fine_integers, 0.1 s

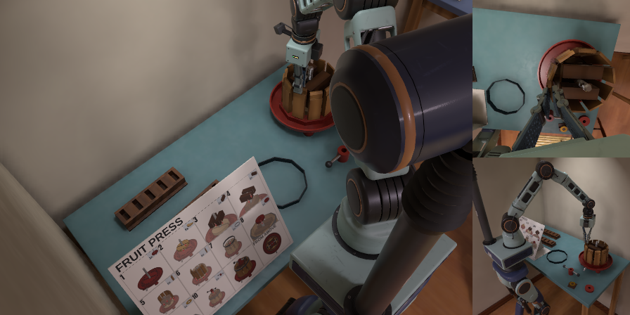R 471 -253 973, 1 -1 -100, 35 -94 1, 8. Base. Camera -132 437 1919, 47 -33 -82, -65 -75 -7
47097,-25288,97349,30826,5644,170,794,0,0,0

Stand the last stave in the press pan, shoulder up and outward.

47041,-25158,96249,30819,5653,167,11,-11,-11,1
